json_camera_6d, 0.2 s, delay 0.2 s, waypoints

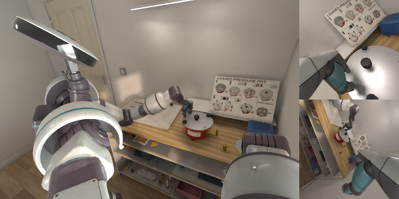R 385 247 534, 54 77 34, 11 -47 88, 34, tips 21 21 153, 21 96 155, 9 54 93. L 299 114 1173, 10 88 47, -75 37 -55, 20, tips 21 -28 153, 23 -84 154, 9 -54 93. Base. Camera 1640, -10 -88 -46
{"right": {"position": [0.385, 0.247, 0.534], "rotation": [-0.832, 0.439, 0.338, 0.110, -0.467, 0.877], "gripper": 0.034, "thumb": [0.021, 0.021, 0.153], "index": [0.021, 0.096, 0.155], "middle": [0.009, 0.054, 0.093]}, "left": {"position": [0.299, 0.114, 1.173], "rotation": [0.659, 0.294, -0.692, -0.746, 0.374, -0.551], "gripper": 0.020, "thumb": [0.021, -0.028, 0.153], "index": [0.023, -0.084, 0.154], "middle": [0.009, -0.054, 0.093]}, "base": [0.000, 0.000, 0.000]}

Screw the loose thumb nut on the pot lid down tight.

{"right": {"position": [0.385, 0.247, 0.534], "rotation": [-0.832, 0.439, 0.338, 0.110, -0.467, 0.877], "gripper": 0.034, "thumb": [0.021, 0.021, 0.153], "index": [0.021, 0.096, 0.155], "middle": [0.009, 0.055, 0.091]}, "left": {"position": [0.296, 0.096, 1.208], "rotation": [0.667, 0.294, -0.684, -0.740, 0.369, -0.563], "gripper": 0.024, "thumb": [0.021, -0.028, 0.154], "index": [0.021, -0.091, 0.155], "middle": [0.009, -0.054, 0.092]}, "base": [0.000, 0.000, 0.000]}
